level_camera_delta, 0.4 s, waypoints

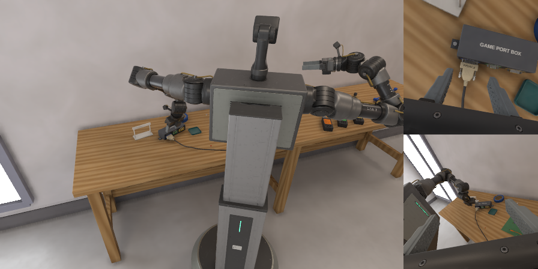R 502 447 1224, -92 19 33, 37 18 91, 110. L -187 909 1366, -29 91 31, 73 -1 69, 58. Base. Camera 1007, 0 57 82, 100 0 0

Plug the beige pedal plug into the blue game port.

R500500500500500500500 L514447483491500493514 B500500500
